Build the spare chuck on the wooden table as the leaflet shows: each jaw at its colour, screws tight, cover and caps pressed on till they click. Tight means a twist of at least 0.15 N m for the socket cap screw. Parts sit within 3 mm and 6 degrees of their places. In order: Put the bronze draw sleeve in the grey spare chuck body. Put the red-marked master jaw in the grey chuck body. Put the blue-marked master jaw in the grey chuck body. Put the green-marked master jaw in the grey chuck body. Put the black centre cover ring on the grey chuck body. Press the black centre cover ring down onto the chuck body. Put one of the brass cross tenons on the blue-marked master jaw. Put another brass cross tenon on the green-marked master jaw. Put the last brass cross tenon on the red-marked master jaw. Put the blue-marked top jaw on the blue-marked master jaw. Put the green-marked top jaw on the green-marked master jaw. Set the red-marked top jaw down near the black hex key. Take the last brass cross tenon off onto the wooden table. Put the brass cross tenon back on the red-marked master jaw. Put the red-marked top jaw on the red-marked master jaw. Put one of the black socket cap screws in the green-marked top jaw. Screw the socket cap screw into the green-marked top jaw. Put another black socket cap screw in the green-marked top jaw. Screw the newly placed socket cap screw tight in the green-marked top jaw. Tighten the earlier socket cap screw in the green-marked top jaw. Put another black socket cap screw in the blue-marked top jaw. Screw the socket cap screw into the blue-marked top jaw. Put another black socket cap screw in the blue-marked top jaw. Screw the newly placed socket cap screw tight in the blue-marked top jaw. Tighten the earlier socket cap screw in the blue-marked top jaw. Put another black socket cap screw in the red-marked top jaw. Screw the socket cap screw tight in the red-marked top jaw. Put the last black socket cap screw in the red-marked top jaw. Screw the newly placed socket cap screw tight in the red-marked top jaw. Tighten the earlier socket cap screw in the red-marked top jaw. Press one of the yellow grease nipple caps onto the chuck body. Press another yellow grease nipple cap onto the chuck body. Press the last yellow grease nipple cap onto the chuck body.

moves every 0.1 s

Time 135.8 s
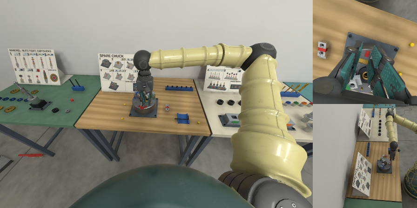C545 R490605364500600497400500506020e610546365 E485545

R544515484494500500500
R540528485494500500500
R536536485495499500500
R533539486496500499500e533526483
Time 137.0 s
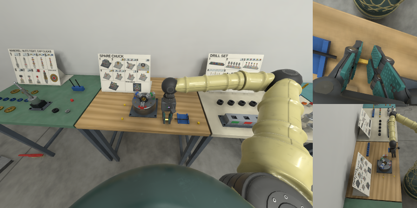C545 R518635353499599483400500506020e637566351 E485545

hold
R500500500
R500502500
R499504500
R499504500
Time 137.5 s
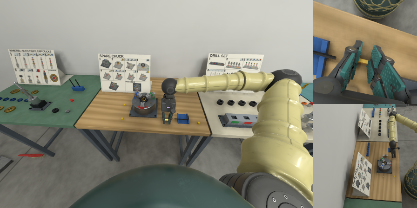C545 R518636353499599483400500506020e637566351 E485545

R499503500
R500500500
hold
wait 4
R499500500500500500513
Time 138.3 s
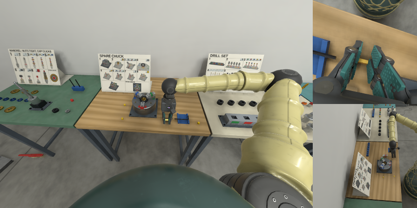C545 R518636353499599483400500506020e637566351 E485545

hold
hold
hold
R500498499
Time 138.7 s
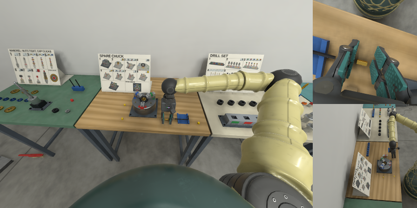C545 R518636353499599483400500506034e637566351 E485545

R500494499
R500490500500504500500
R499487501501511500500
R499486501502518500500
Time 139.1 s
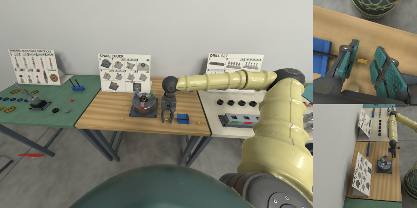C545 R518632353498599484401500513034e638564350 E485545

R500489502503527499500e505496494
R500492503503533499500e507497493
R500494503503535498500e506496495
R500496503503536498500e501495497
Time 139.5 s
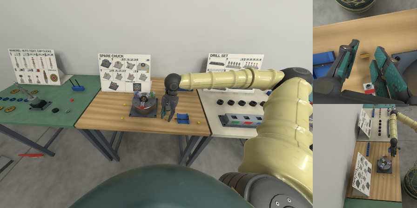C545 R518628354494599490417500556034e640562347 E485545

R499500503503536497500e500497500
R500503502503536497500
R500505503502536497500
R500505503502536497500e495498504
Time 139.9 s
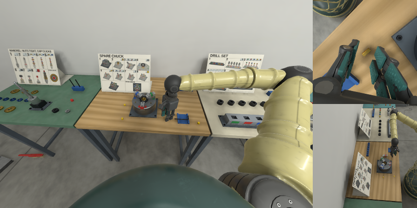C545 R518630355495600498459500591034e640560347 E485545

R500505503501534496500e493499506
R500505502500529497500e493497505
R500504501500520498500e494499504
R500502500501512498500
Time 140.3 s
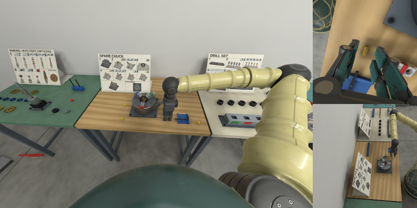C545 R519632356499600500498500600034e638560349 E485545

R499500500500506499500
R499500500
hold
hold
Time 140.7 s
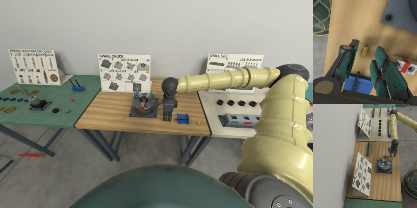C545 R518632356500600500506500600034e637560350 E485545

R500503500500499500494
R500506500500499500488
R500510500500499500500
R500512500
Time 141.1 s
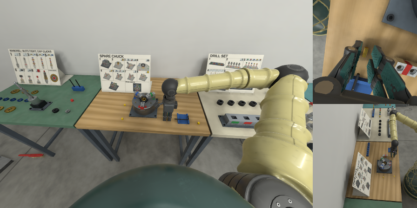C545 R519635357500600500505500600022e637561350 E485545

R500509500501499500500
R500505500
R500502500
hold
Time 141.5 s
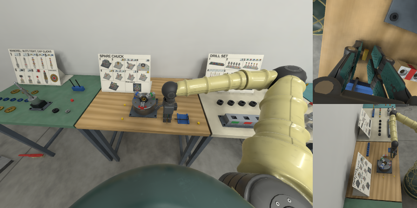C545 R519638357500600500504500600022e637562350 E485545

R499500500
R499500500500500500478
hold
hold
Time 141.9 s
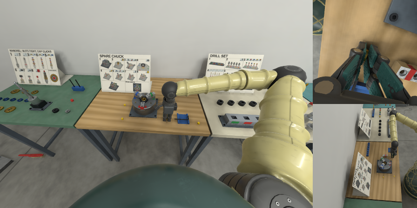C545 R519638357500600500504500600008e637562351 E485545

hold
hold
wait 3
R499495499
R498489500
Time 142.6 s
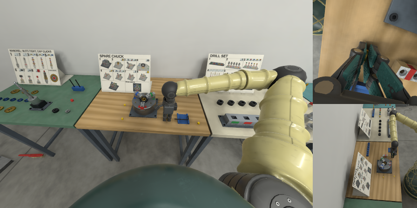C545 R519638357500600500504500600007e637561350 E485545

R494479502e495493502
R488470504e492488505
R481463507e483482510
R474459509e476478514
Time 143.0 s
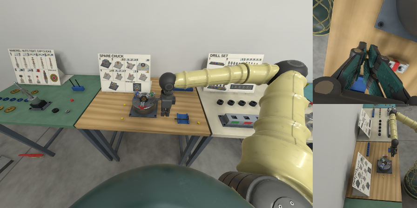C545 R514625359500600500504500600007e633555353 E485545

R470460510500501500500e472477515
R468463511e470478515
R465470513e465480517
R461480515499501500500e461485519
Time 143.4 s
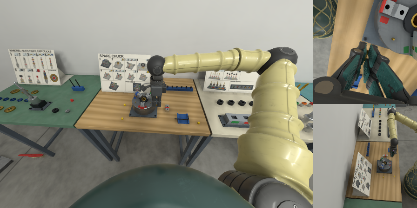C545 R502610363500600500505500600007e619546360 E485545

R457492516e457492521
R457502515e458496520
R465512512e466501516
R476519509e475507512
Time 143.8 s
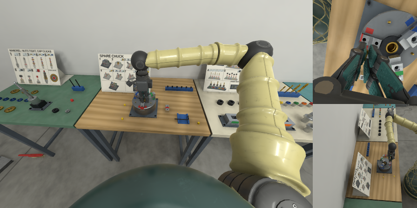C545 R483609370501600499506501600007e602544368 E485545

R488517505
R495512502
hold
hold
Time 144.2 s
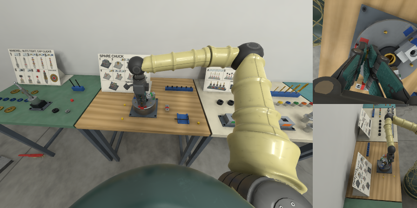C545 R479614372500600500506500600007e598546370 E485545

hold
R501503501
R501505501
R500506501
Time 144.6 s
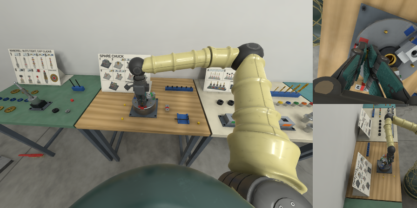C545 R479615372500600500506500600007e598546370 E485545

R499504500
R499502499
hold
R500502498499500500500
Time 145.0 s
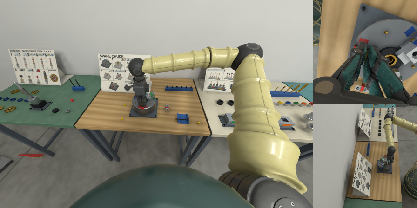C545 R479616372500600500506500600007e598546370 E485545

hold
R500501498
hold
R499500500
